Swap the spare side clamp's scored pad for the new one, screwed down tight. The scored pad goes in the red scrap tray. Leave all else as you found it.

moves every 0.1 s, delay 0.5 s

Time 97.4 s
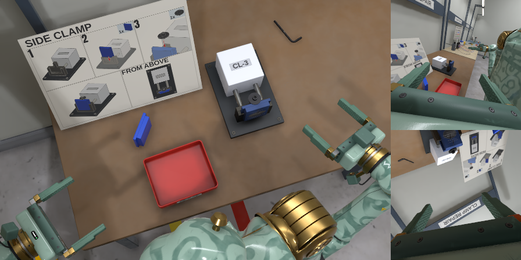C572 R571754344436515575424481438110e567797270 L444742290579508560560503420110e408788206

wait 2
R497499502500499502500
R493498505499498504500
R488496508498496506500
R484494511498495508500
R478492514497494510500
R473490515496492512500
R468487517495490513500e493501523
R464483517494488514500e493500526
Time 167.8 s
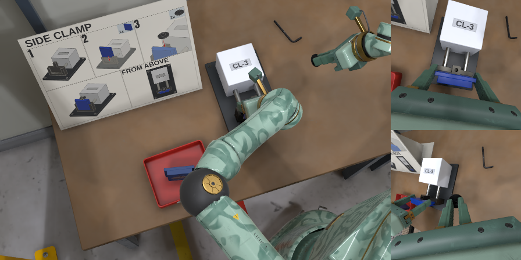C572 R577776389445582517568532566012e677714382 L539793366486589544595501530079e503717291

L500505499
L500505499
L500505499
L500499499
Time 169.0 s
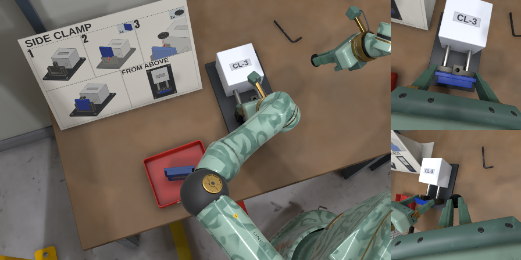C572 R577776389445582517568532566012e677714382 L539797366486589544595501530079e504720291

hold
L500499500
L500494500
R499499499 L501487499
R493500496499500497500 L499476499
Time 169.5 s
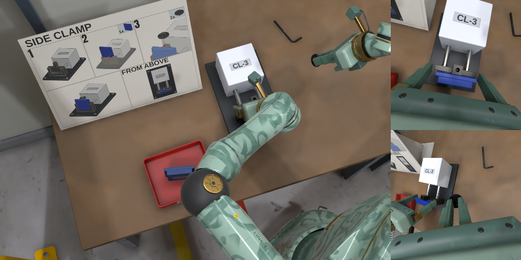C572 R577776388445582517568532566012e677714382 L539797366485589544595501530104e504719291

R485501492498500494500 L496469499501502499460
R472503486497500488500 L484469497502508498460
R461504480495500484500 L471474494503514498460
R454504476494500481500 L457479491506520498466
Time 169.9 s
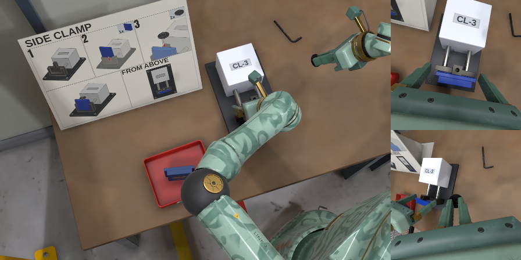C572 R577776388445582517568532566012e677714382 L539795366485589544595502530104e504718291

R453504474494500480500 L449482490508525497500
R452503474494500480500 L446484489510527497500
R454504475494500481500 L445484489512526498500
R462507478495499485500 L446484489513524499500
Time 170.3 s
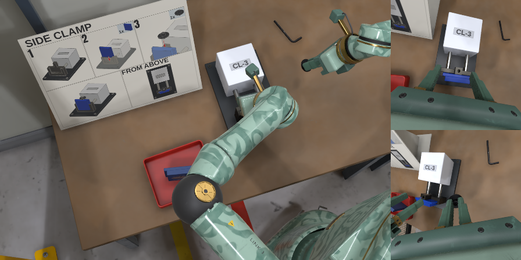C572 R566778383459590513572524565012e657708388 L532782365491588547598499519064e496711283

R471510483496499489500 L449484490513522500500
R484512490498500493500 L462488492510518500500
R494510496 L477492495507512500500
R499506499 L490495498504506500500
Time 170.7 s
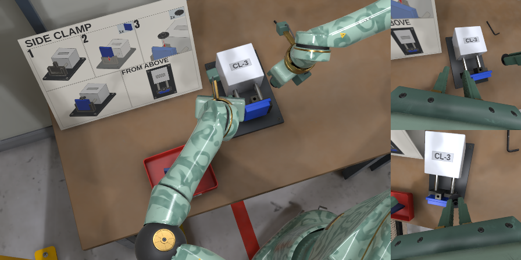C572 R546780373488599504577507563012e620703385 L510776361514580558598496481030e482715261

L498498499
L500500499
hold
hold
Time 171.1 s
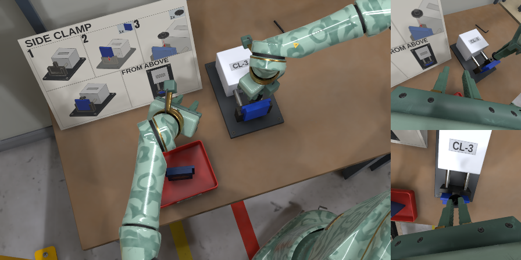C572 R537784367500600500577500563012e605706379 L493771357531571563590499457030e478722250

R501500501
R501502501
R501504500
R501504500
